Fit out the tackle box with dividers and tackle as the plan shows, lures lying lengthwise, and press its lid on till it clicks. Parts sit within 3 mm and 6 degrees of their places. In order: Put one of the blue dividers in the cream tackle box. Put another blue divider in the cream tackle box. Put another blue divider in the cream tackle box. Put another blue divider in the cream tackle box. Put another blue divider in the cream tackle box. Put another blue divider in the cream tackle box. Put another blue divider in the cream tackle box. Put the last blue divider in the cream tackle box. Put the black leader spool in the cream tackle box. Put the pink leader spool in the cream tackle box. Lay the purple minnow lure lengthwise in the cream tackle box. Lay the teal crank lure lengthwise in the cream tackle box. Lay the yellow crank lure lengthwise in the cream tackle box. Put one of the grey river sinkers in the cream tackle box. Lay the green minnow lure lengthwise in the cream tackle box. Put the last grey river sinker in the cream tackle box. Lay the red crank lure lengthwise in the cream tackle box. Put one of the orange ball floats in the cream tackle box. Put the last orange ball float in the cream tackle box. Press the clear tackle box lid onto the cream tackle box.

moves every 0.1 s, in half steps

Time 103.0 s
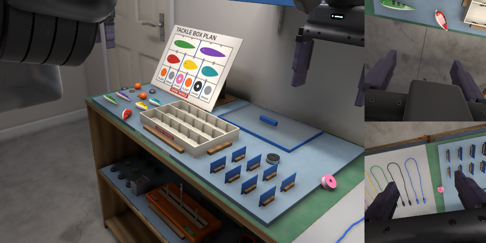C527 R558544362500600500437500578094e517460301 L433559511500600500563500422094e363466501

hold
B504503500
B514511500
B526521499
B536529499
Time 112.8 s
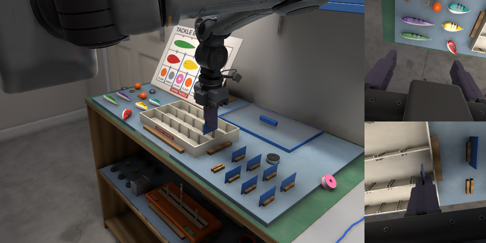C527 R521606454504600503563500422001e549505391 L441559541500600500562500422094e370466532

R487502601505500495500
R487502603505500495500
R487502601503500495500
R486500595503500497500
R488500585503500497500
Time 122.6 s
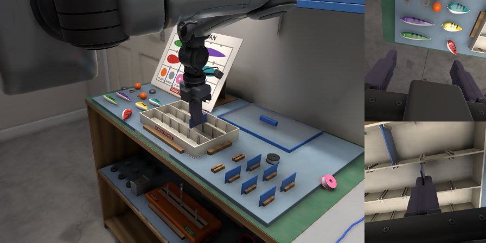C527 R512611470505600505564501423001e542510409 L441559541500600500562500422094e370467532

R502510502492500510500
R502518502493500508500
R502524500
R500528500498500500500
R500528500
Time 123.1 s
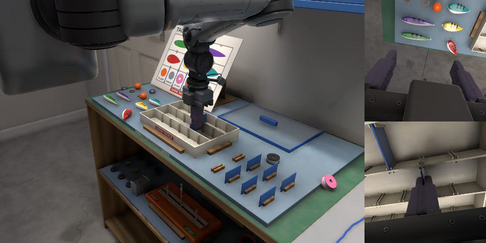C527 R512616470500600500564500423001e541513411 L441559541500600500562500422094e370467532

R500522500
R500512500
hold
R500502500
R500502500
hold
R500502500500500500511
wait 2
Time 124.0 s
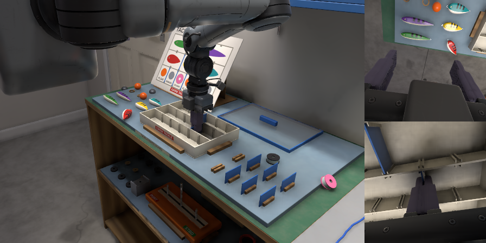C527 R512619470500600500564500423001e540515411 L441559541500600500562500422094e370467532

hold
R500500500
hold
hold
R500486500
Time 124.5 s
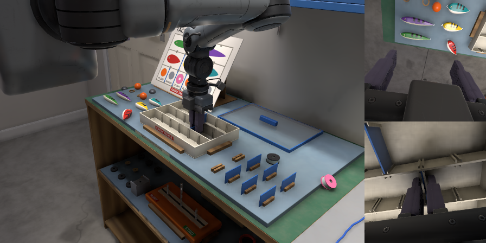C527 R512619470500600500564500423012e540515411 L441559541500600500562500422094e370467532

R502470500
R505456493
R508452478
R520470449e528472449
R530492422500500500510e534482429
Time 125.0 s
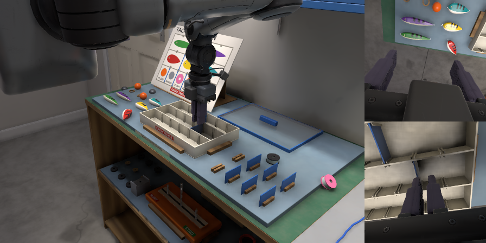C527 R514609467500600501564500423012e544509405 L441559542500600500562500422094e370466532

R535504406e535494415
R536506402e531498407
R536506402e526494404
R537506404
R537508404
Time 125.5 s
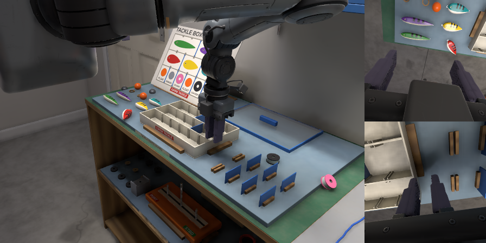C527 R525610438500600501564500423022e552507379 L441559541500600500562500422094e370466532

R536506402498502500500
R535504408
R531506418
R522504440
R514502462
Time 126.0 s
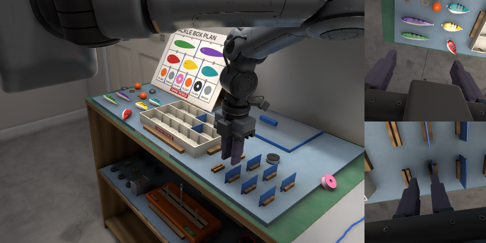C527 R533612415500600500563500422022e551508353 L441559541500600500562500422094e370466532

R508502480e496494480
R504502489
hold
hold
hold
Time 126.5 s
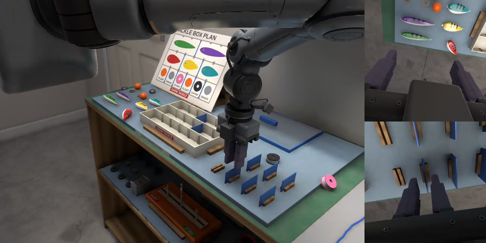C527 R534612412500600500563500422022e551507350 L441559541500600500562500422094e370466532

R500512500
R500526500
R500532500
R500530500500500500478
R500522498
